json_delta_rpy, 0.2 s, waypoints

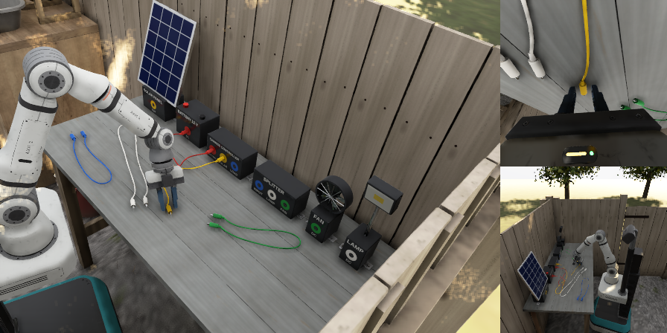R 472 -96 22, -4 -43 -90, 100 -10 0, 30. Base. Camera 166 -963 986, 43 63 -65, 87 -49 11

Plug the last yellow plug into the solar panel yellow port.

{"arm": {"position": {"x": 0.1, "y": 0.0, "z": -6.2}, "rotation": {"roll": 0.1, "pitch": -0.1, "yaw": 0.0}}}
